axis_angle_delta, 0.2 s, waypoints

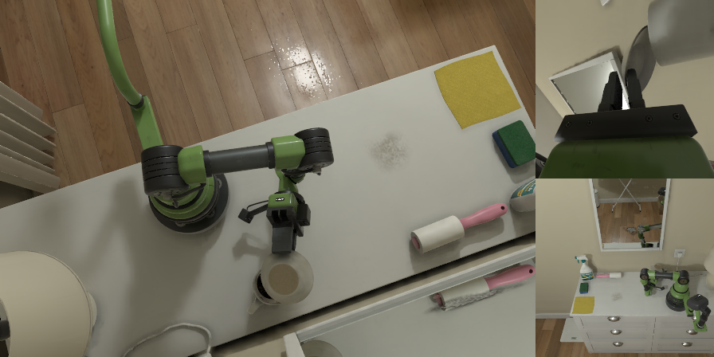R 154 -189 135, -39 -84 38, 16 -47 -87, 13. Camera 115 -209 1041, 6 18 -98, 95 -33 0

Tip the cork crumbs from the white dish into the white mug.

position: -0.1 -0.1 0.3; rotation: 0.06 -0.88 -0.46 2.2; gripper: 0.0
